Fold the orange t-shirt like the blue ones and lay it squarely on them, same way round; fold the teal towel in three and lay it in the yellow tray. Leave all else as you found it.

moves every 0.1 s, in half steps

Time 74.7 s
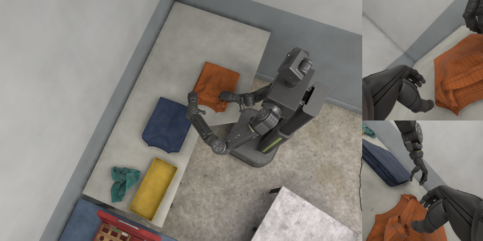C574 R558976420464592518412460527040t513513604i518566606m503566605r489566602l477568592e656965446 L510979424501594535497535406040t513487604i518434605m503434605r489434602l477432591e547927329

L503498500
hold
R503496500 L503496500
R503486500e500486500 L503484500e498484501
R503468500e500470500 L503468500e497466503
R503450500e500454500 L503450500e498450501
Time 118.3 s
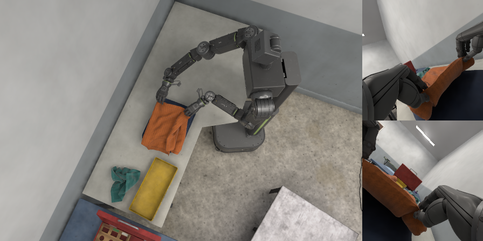C574 R454974415475577442470437429000t518529603i519542606m503538606r489538602l477539592e528913478 L494974398445582484560552561001t509474604i518460605m503459607r489460603l477461592e595946375

R518532534 L518534534502500496500e485500507
R520532533502500499500 L517534533e481500503
R518532534 L517534533500498497500e481500505
R517530533503500500500 L517532533e478498505
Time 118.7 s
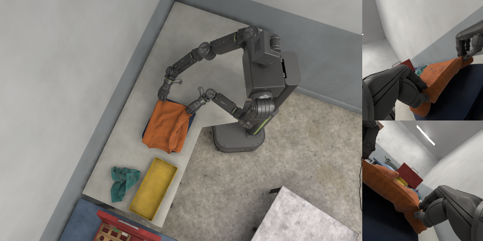C574 R457979421475578442470437428000t518529603i519542606m503538606r489538602l477539592e530916479 L496980404446583484560551561001t509474604i518460605m503459607r489460603l477461592e593946376

R517530530 L516530531500500497500e476498502
R515524524e508510460 L513524525e476498499
R514518520502500499500e505506456 L511520519e480498498
Re503504466 L507512512502500499500e486498499
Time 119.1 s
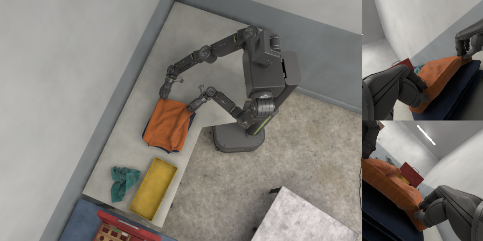C574 R459984425476578443470438428000t518529603i518542606m503538606r489538602l477539592e531918474 L498984408447583483561551561001t509474604i518460605m503459607r489460603l477461592e589946377

hold
R504498502
hold
hold
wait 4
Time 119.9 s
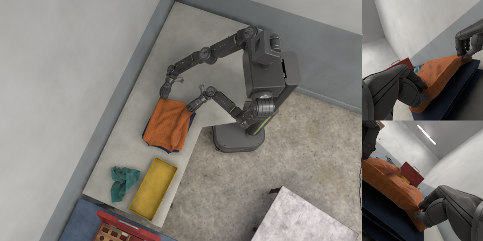C574 R459984425476579443470438428000t518529603i518542606m503538606r489538602l477539592e531918472 L498984409448584484561550562002t509474604i518460605m503459607r489460603l477461592e588946377

Li496523486
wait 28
R503498500t501535480i496476487m502490493r500501500l500501500 Lt509461479i496521488m502513492r500501499l500499500
R503500500502500499500t498521491i498490495m500502498r500508501l498507501 L503500500t506476490i499508496m501501497r499493500l498492501
Rt496498499i499510499m500515500r499521502l498519501e499500508 Lt504499499i500488500m500485499r500482500l498480501
R503500500503502500500t495486501i500519500m500520500r500522500l500524500 Lt503511501i500480501m500482500r499479500l500477500
R504498502503502500500t495483502i500519500m501522500r500515499e501498526 L503500500t502515501i499477500m500484499r501482499l501484500
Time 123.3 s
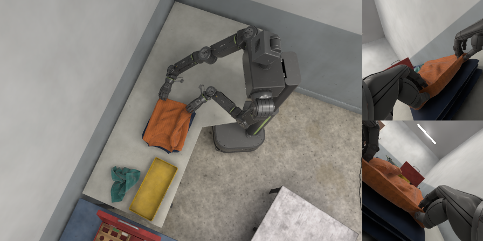C574 R459985425476579444469439427011t515527603i517550605m503551605r489555604l474556593e531918473 L498984409448584484561550562012t513473603i519450606m503448606r488445603l474444593e588946377

Ri500516499r501508498l503508499e501498523 L504500502t500514501i498484499m501487499r501491499l501492499
R504498502502502499500t499495500i500506499m501507499r501504499l501504499 Lt500506500i499494499m500493499l501496499
R506498501502502499500i500501500m500501500 Lt500501500i499500500m500497500l501497499
R504500499 L504500499i500502500
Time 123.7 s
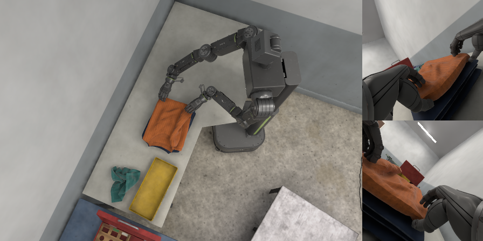C574 R459985426476580445468440427037t512515604i518565605m504564605r490563602l477565592e531918477 L499985409448584484561550562038t513486604i518435605m503436605r489436602l476435592e588946377

R504498499502502499500r500501500
R504500502 L503502500
R504498502503502500500
L503500500
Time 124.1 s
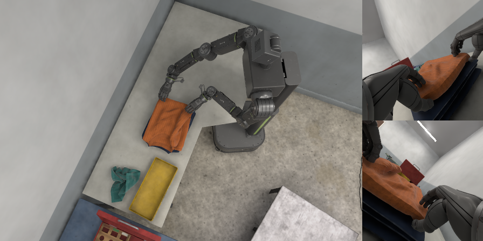C574 R459985426476580446467440427036t512515604i518564605m503564605r490564602l476566591e531918479 L499985409448584484561550562036t513485604i517437605m503436605r489436602l477434591e589946377

R504498499503500500500 L503500500
R504498499502500499500
hold
hold
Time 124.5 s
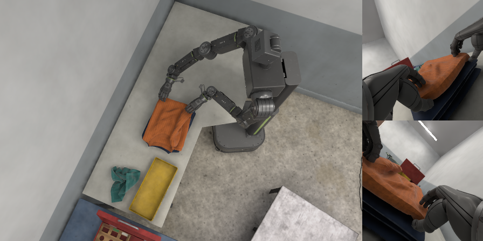C574 R459985426476581447467441426036t512515604i518564605m503564605r490564602l476566591e531918480 L499985409448584484561550562036t513485604i517437605m503436605r489436602l477434591e589946377

hold
hold
hold
R503496497
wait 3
R507492505503502500500 L505496506
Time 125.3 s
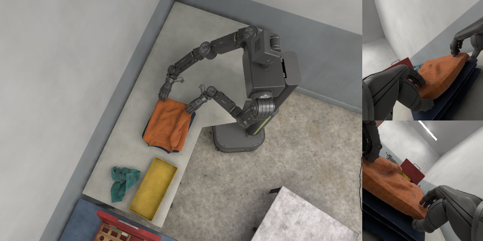C574 R459985426476581447466442426036t512515604i518564605m503564605r490564602l476566591e531918480 L499985409448584484561550562036t513485604i517437605m503436605r489436602l477434591e589946377

R510484512506502498500 L510492515e493500501
R518474522509504495500 L516486526e493500504
R524466529512506493500 L520480530502502499500e498500510
R530458533513510494500 L519476526501504494500
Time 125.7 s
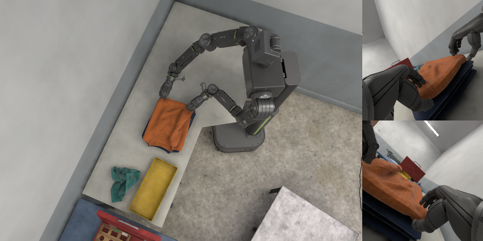C574 R461982430477585452463447424036t512515604i518564605m503564605r490564602l476566591e531915494 L501983413448584484561550561036t513485604i517437605m503436605r489436602l477434591e588946378

R533456533512512493500 L516472516499508490500
R536454530511516494500 L514470504498512486500
R537454526509520492500 L510466497497516481500e519502492
R541454521508524494500 L508464491496518477500e526502497
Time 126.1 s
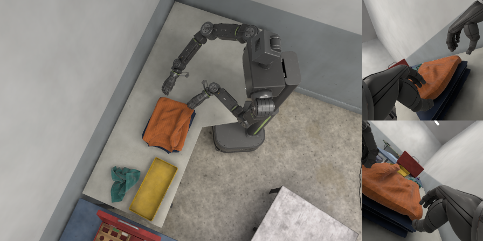C574 R466975435475588460453453425036t512515604i518564605m503564605r490564602l476566591e534908509 L503978415454588487569544557036t513485604i517437605m503436605r489436602l477434591e590946377

R542454519508524494500 L507462489495520475500e524502498
R547454518508524494500 L507462484495520475500e522502498
R547452516508524494500 L506460482495520475500e515502496
R549454512508524494500 L506460476495520475500e514500498
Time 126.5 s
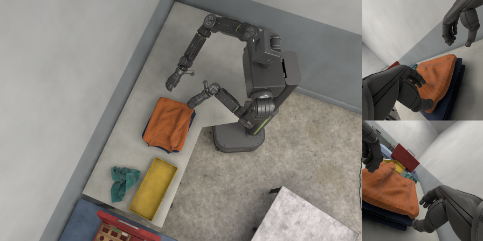C574 R473967439473591468442458431036t512515604i518564605m503564605r490564602l476566591e538904520 L504972413466593489581535547036t513485604i517437605m503436605r489436602l477434591e594946377

R546456508508522494500 L505458475496520477500e507500496
R541464505506518495500 L502464475497516481500e504500499
R534472503505514496500 L502472477498512486500e503500503
R521482501 L501482486
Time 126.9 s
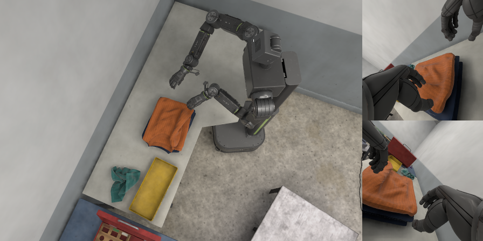C574 R479962440473593474433462436036t512515604i518564605m503564605r490564602l476566591e542901525 L505967409475596490588526539036t513485604i517437605m503436605r489436602l477434591e596946376

R513490500502504499500 L502490493499504496500
hold
hold
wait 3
R500500497
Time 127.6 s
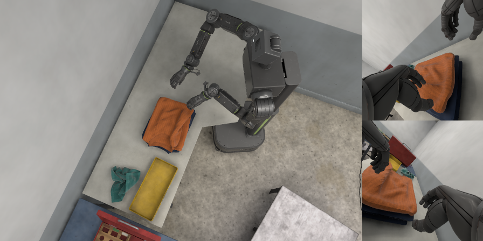C574 R480961440473593474433463436036t512515604i518564605m503564605r490564602l476566591e542900526 L505966409477597490589525538036t513485604i517437605m503436605r489436602l477434591e596946377

R499502496
hold
hold
hold
hold
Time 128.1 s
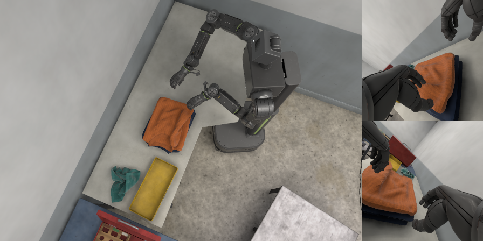C574 R480961440473593474433463436036t512515604i518564605m503564605r490564602l476566591e542901526 L505966409477597490589525538036t513485604i517437605m503436605r489436602l477434591e596946377

L500496484
L497492471502502499500e507500496
L492488452502506496500e513500494
L490484438502510496500
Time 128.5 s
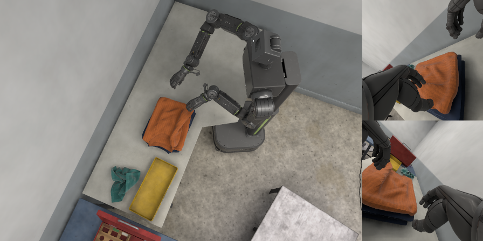C574 R480961440473593474433463436036t512515604i518564605m503564605r490564602l476566591e542901526 L504965404478597491590524536036t513485604i517437605m503436605r489436602l477434591e597946376

L488482427502512496500
L486482421502512496500
L483484418501512494500
L483486418501512494500
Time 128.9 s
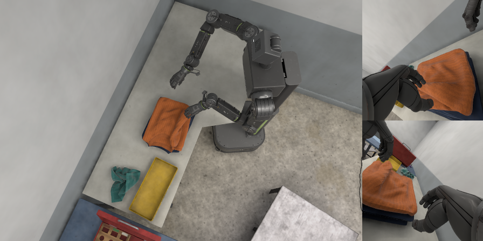C574 R480961440473593474433463436036t512515604i518564605m503564605r490564602l476566591e542901526 L501963391480598494593521530036t513485604i517437605m503436605r489436602l477434591e597946369

L483490418501512494500
L482490419502512496500
L481494417502512496500
L479496419500514497500
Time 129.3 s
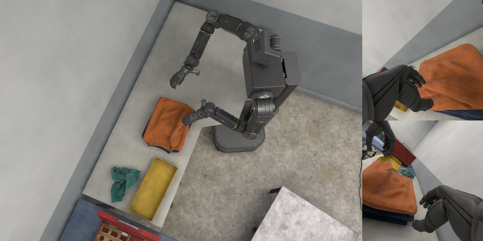C574 R480961440473593474433463436036t512515604i518564605m503564605r490564602l476566591e542901526 L498962378482598496596518524036t513485604i517437605m503436605r489436602l477434591e595946358

L479500419500514497500
L479502419500516500500
L479504419500518500500
L479506419500518500500e493472417
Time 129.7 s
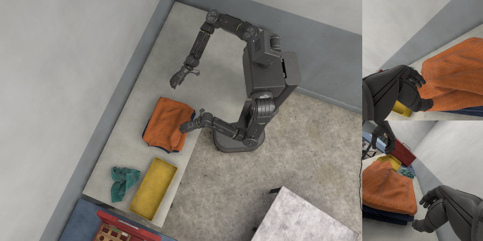C574 R480961440473593474433463436036t512515604i518564605m503564605r490564602l476566591e542901526 L495962367483599497597517516036t513485604i517437605m503436605r489436602l477434591e594943346

L479508419500520500500
L477512420500518500500
L477514423501518502500
L478514427501516502500
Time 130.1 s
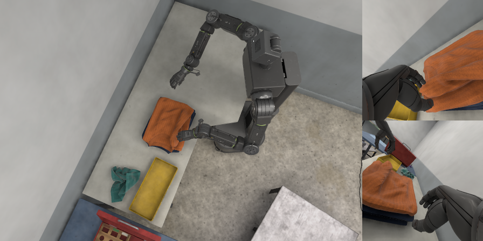C574 R480961440473593474433463436036t512515604i518564605m503564605r490564602l476566591e542901526 L491964353483599500598517504036t513485604i517437605m503436605r489436602l477434591e593937334

L483514439501514502500
L486510452498512501500
L491506471
hold
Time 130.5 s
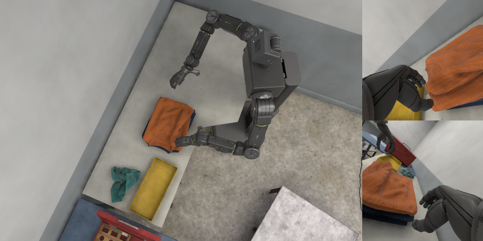C574 R480961440473593474433463436036t512515604i518564605m503564605r490564602l476566591e542901526 L488966345483598500598517497036t513485604i517437605m503436605r489436602l477434591e592933327

hold
L503500500
R503498500
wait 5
L496498511502502499500t500505500i500494500m500494500r500494500l500495500
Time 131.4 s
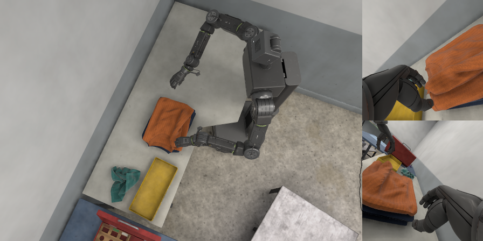C574 R480961440473593474433463436036t512515604i518564605m503564605r490564602l476566591e542901526 L488967345483598500598517497036t513485604i517437605m503436605r489436602l477434591e592933327

L490498519500506497500t500511500i500488500m500489500r500488500l500489500
L479500531501510494500t500514500i500486500m500487500r500486500l500488499
L472500539499514493500t500510500
L466502544499516490500m500495500l501497499
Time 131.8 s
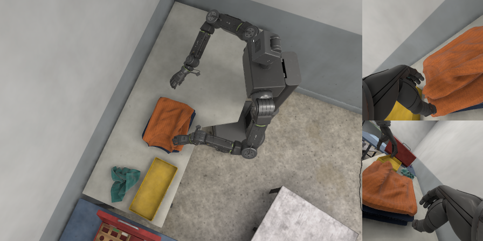C574 R480961440473593474433463436036t512515604i518564605m503564605r490564602l476566591e542901526 L485967349485599501599515493062t513498605i518423605m503424605r489422602l476422591e587933328

L467502545499516490500r500499500
L471504540499518490500
L477506535498518491500
L482506525498518491500
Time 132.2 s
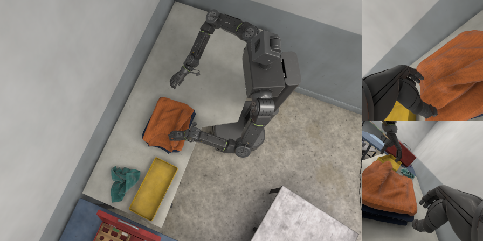C574 R480961440473593474433463436036t512515604i518564605m503564605r490564602l476566591e542901526 L480968355491600502598509483065t513500605i518422605m503422605r489421602l477421590e579933330

L488510520498516491500
L493516511499512493500
L496524508499510493500
L499532506499508496500
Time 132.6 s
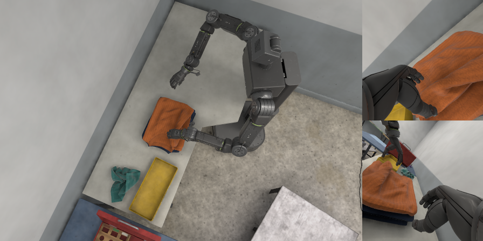C574 R480961440473593474433463436036t512515604i518564605m503564605r490564602l476566591e542901526 L478970358496600501597504476065t513500605i518422605m503422605r489421602l477421590e574932330

L499542506499508496500
L501548504499506496500
L500550503499506496500
L501544502
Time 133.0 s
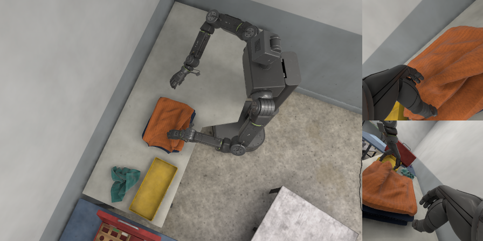C574 R480961440473593474433463436036t512515604i518564605m503564605r490564602l476566591e542901526 L478978359499600501596501472065t513500605i518422605m503422605r489421602l477421590e573932332

L501536502500504497500
L503522500
hold
hold
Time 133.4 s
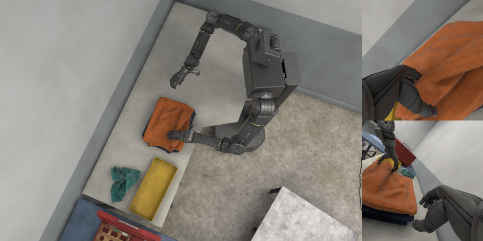C574 R480961440473593474433463436036t512515604i518564605m503564605r490564602l476566591e542901526 L478983359500600501595500470065t513500605i518422605m503422605r489421602l477421590e572932333

hold
hold
Lt500495500i500506500m500505500r500505500l500504502
hold
Li500506500m500505500l500504501
